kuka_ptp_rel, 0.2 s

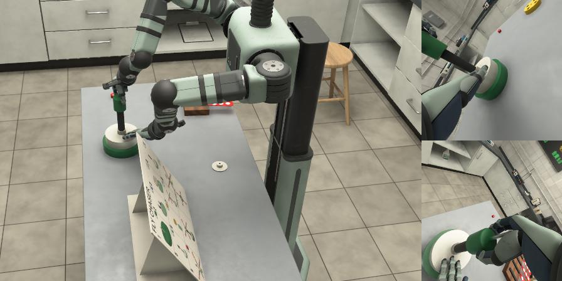R joints 123 -10 28 100 59 -21 78, 477 -174 210, -1 1 -100, 22 -97 -1, 36, tips 12 12 104, 20 62 106, 5 59 105, -8 34 53. L joints 87 -2 41 97 10 37 -54, 402 -89 47, 5 -5 -100, -67 74 -7, 25, tips 47 -87 62, 23 -120 82, 4 -129 85, -15 -122 82. Torso joints 810. Base. Camera 547 1464 1292, -19 -77 -61, -98 21 4

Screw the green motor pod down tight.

R: PTP_REL {A1 -1.32, A2 -0.40, A3 0.06, A4 -3.38, A5 1.85, A6 -4.33, A7 2.50}
R: GRIP(20.5)
R: SET_index({index_x 0.0, index_y -0.2, index_z -1.1})
R: SET_ring({ring_x 0.0, ring_y 0.0, ring_z -1.1})
L: GRIP(10.0)
